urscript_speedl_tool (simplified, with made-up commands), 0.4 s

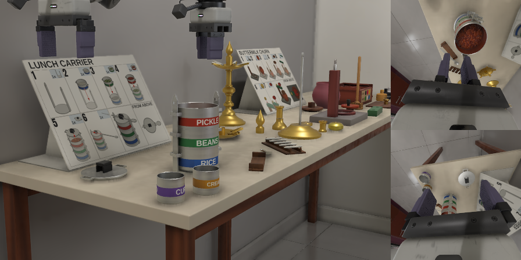R -258 34 1036, 0 100 0, -85 0 53, 94. L 33 45 1204, -1 100 1, -59 -1 81, 26. Base. Camera 331, 0 18 98, 100 0 0

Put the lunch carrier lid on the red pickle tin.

right: speedl(in_tool([0.000, 0.000, -0.031, 0.00, 0.00, 0.00]), a=5)
right: rq_move(0)
left: speedl(in_tool([0.001, 0.000, -0.031, 0.00, 0.00, 0.00]), a=5)
left: rq_move(185)
set_base([0.000, 0.000, 0.000])
